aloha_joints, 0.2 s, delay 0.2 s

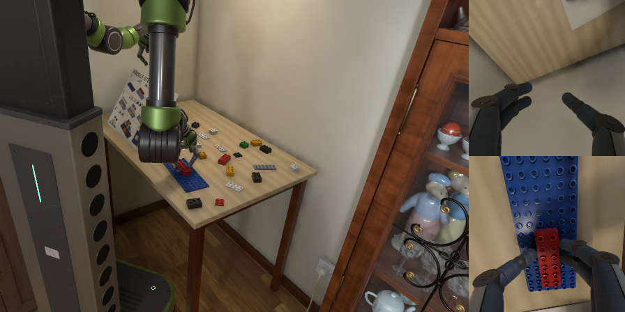R joints -23 -29 115 -37 -71 -108, 310 -190 31, -1 1 -100, -75 66 2, 32, tips 0 -24 144, 12 26 146, -12 26 146. L joints -7 49 56 -38 -103 -63, 782 206 280, 37 1 -93, -35 93 -13, 44, tips 0 31 145, 12 -30 147, -12 -30 147. Torso joints 703. Base. Camera -706 -623 698, 85 20 -48, 28 -95 11
[-0.128, 0.849, 0.985, -0.670, -1.797, -1.096, 0.35, 0.000, 0.031, 0.145, 0.012, -0.030, 0.147, -0.012, -0.030, 0.147, -0.399, -0.499, 1.999, -0.644, -1.232, -1.887, 0.26, 0.000, -0.024, 0.144, 0.012, 0.026, 0.146, -0.012, 0.026, 0.146, 0.703, 0.000, 0.000, 0.000]

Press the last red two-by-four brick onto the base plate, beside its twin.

[-0.128, 0.849, 0.984, -0.670, -1.796, -1.095, 0.35, 0.000, 0.031, 0.145, 0.012, -0.030, 0.147, -0.012, -0.030, 0.147, -0.375, -0.484, 2.067, -0.639, -1.331, -1.895, 0.33, 0.000, -0.029, 0.145, 0.012, 0.029, 0.146, -0.012, 0.029, 0.146, 0.703, 0.000, 0.000, 0.000]
